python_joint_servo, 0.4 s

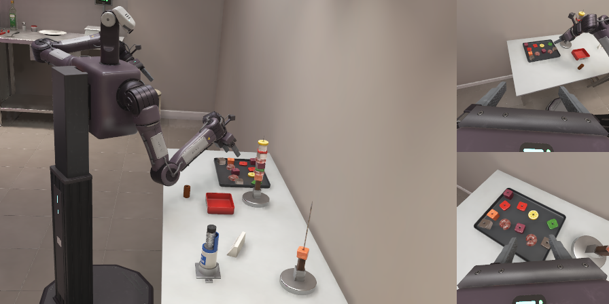R joints 12 11 -4 111 -51 -81 -125, 568 -185 153, 61 -2 -79, 5 -100 7, 66. L joints 73 115 -54 130 -50 38 -99, 397 310 374, 47 -57 -67, -77 -63 0, 110. Torso joints 755. Base. Camera -775 -1714 950, 61 70 -37, 78 -62 10
right.servo_j([0.206, 0.191, -0.073, 1.945, -0.883, -1.422, -2.190])
right.gripper.move(0.066)
left.servo_j([1.266, 2.006, -0.934, 2.273, -0.880, 0.664, -1.734])
left.gripper.move(0.110)
torso.move(0.755)
base.move(0.000, 0.000, 0.000)

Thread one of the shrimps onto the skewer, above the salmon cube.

right.servo_j([0.318, 0.284, -0.254, 1.721, -0.763, -1.048, -2.342])
